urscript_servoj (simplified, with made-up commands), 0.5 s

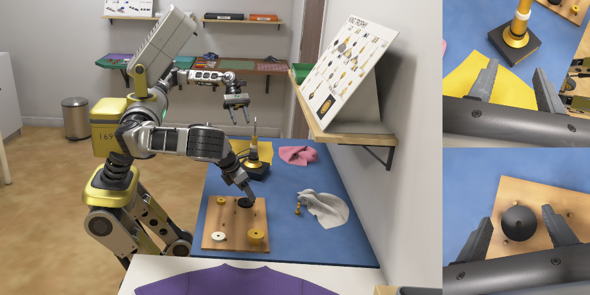R joints 111 43 -126 133 -126 55 81, 403 -119 56, 46 19 -87, 38 -93 0, 66. L joints 79 88 -75 111 -48 63 -59, 400 274 173, 23 -73 -64, -96 -29 0, 47. Torso joints 320. Base. Camera 284 -1310 751, 2 91 -41, 100 -1 2
right: servoj([1.9326, 0.7574, -2.1970, 2.3211, -2.2066, 0.9571, 1.4078])
right: rq_move(102)
left: servoj([1.3710, 1.5361, -1.3156, 1.9355, -0.8385, 1.0973, -1.0361])
left: rq_move(146)
set_torso([0.320])
set_base([0.000, 0.000, 0.0000])

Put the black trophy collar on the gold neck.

right: servoj([1.8837, 0.7663, -2.1777, 2.3139, -2.2407, 0.9700, 1.4062])
left: servoj([1.3699, 1.5360, -1.3164, 1.9353, -0.8382, 1.0960, -1.0379])
set_base([0.000, 0.000, -0.0001])
